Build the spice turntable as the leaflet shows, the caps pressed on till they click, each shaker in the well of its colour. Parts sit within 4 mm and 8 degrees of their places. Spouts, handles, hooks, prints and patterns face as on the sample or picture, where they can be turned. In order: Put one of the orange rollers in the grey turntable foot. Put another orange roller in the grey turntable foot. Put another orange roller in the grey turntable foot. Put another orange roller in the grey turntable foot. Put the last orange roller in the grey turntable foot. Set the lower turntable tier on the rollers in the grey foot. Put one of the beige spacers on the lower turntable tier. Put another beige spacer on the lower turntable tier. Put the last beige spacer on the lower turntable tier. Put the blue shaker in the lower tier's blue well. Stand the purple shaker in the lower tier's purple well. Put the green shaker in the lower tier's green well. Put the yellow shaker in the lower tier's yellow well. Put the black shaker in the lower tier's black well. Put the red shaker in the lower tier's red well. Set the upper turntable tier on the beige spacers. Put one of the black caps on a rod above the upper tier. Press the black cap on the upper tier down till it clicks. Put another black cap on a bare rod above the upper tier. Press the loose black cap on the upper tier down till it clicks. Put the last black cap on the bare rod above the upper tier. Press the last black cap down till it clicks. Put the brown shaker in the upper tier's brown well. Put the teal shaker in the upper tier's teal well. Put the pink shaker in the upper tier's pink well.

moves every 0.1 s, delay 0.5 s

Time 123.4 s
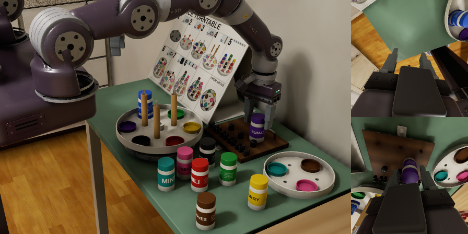C529 R560658534499600498576499435055e513559506 L454628596500600500492500400060e424513572

R499493500
R498486500
R491480500
R483475500
R472470500
R462467500
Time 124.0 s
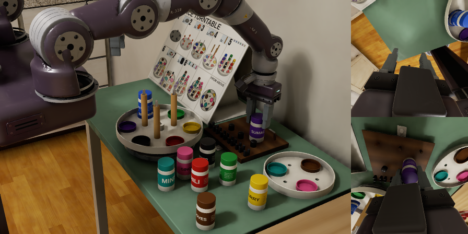C529 R560658534499600498576499435041e513559506 L454628596500600500492500400060e424513572

R456467501
R454467501501500501500
R453468501
R453468501
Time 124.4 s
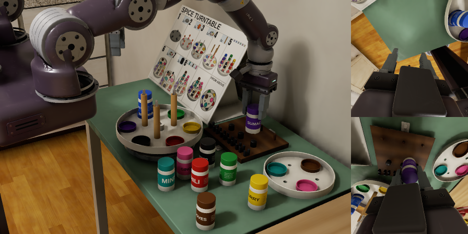C529 R555649534500600498576499435041e510550506 L455628596500600500492500400060e424513572

R451470501
R450472501
R450476501500500500500
R451480501
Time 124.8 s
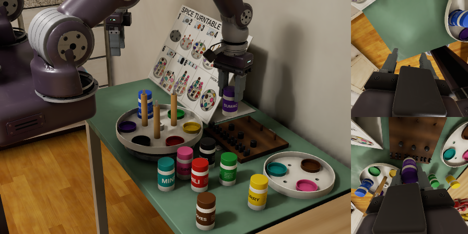C529 R537635534500600499576499435041e500530506 L454628596500600500492500400060e424513572

R458486501
R466491501
R474496500
R478498500
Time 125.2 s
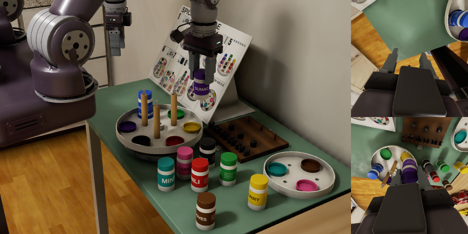C529 R516623535500600499576499435041e485515504 L454628596500600500492500400060e424513572

R471499500
R462499500
R458499500
R459499501501500501500
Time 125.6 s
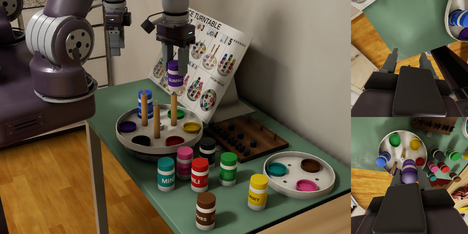C529 R499618535501600499576499435041e473507502 L454628596500600500492500400060e424513572

R468499501
R478501500
R479507500
R477516500
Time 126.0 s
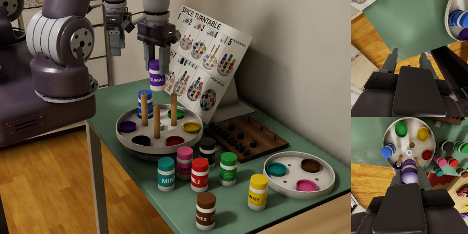C529 R486618536501600499576499435041e467505502 L454628596500600500492500400060e424513572

R480530500500500500500
R485542500
R492543499
R497538499
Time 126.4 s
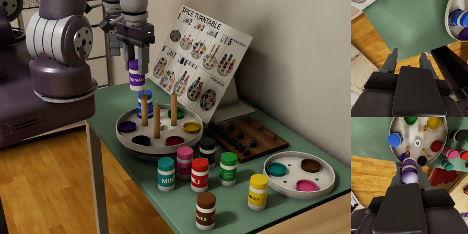C529 R474619536500600500576500435041e460503502 L454628597500600500492500400060e424513572

R500526499
R500515498
R499507498
R499504499
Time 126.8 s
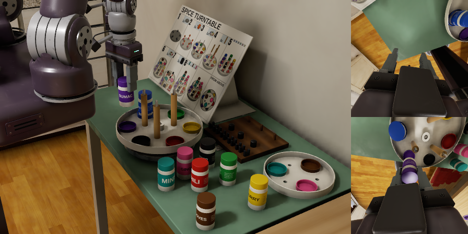C529 R466634536500600499576500435041e459510512 L454628597500600500492500400060e424513572

hold
hold
hold
hold
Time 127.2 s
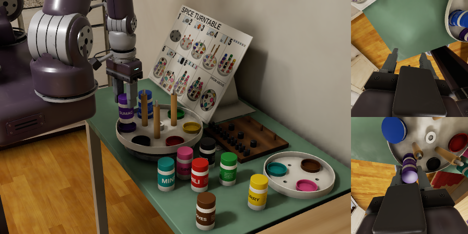C529 R466644536500600500576500435041e461519521 L454628597500600500492500400060e424513572

hold
hold
R500499498
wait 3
R500503499
R501506498
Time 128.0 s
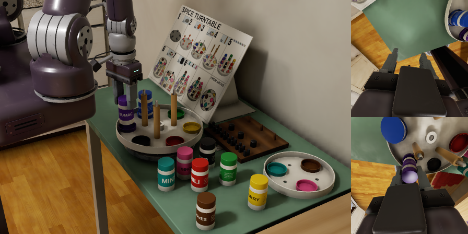C529 R466645536500600500576500435041e461520522 L454628597500600500492500400060e424513572

R501508498
R500508499500500500500
R500506499
R499504499
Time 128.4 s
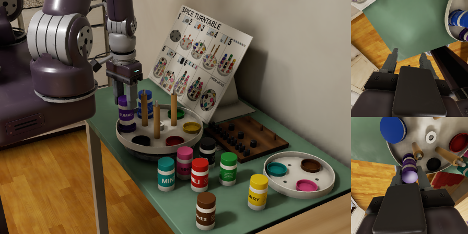C529 R466645536500600500576500435041e462520522 L454628597500600500492500400060e424513572

R499503499
hold
R500500499
hold
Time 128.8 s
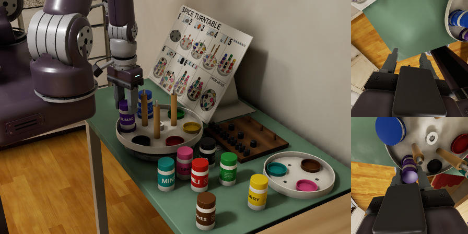C529 R466649536500600500576500435041e463523524 L454628597500600500492500400060e424513572

hold
R500500499500500500514
hold
hold
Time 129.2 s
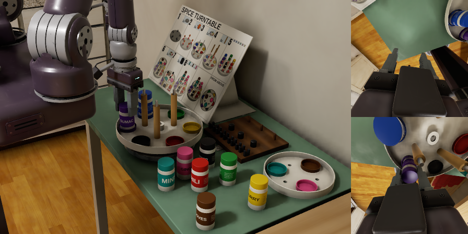C529 R466650536500600500576500435041e463524525 L454628597500600500492500400060e424513572

hold
R499494499
R499484499
R500479499
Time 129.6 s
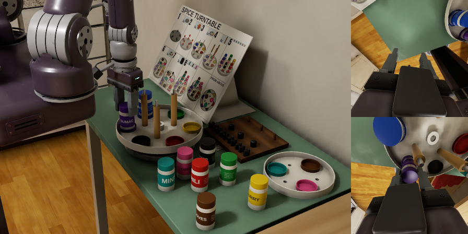C529 R466650536500600499576500435055e463524525 L454628597500600500492500400060e424513572

R500480498
R504481496
R510479492
R514480489
